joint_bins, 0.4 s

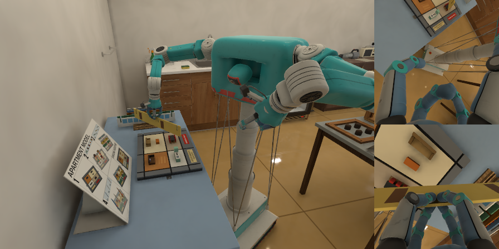R joints 49 74 -70 111 -111 75 -3, 390 -394 160, 3 -13 -99, -58 -81 9, 8, tips 0 -10 122, 10 0 122, 0 11 122, -11 0 122. L joints 58 65 -39 80 -59 98 -78, 462 302 395, -22 -61 -76, -25 -72 65, 72, tips 0 102 102, 33 0 123, 0 17 79, -33 0 123. Torso joints 576. Base. Camera 965 589 681, -57 -68 -46, -76 66 -2

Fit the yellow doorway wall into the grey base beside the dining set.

138 88 133 118 125 156 209 0 128 126 129 131 127 130 128 131 130 125 127 130 128 128 128 128 128 128 128 145 128 128 128 128 128 128 128 128 128 128 128 128 128 128 128 128
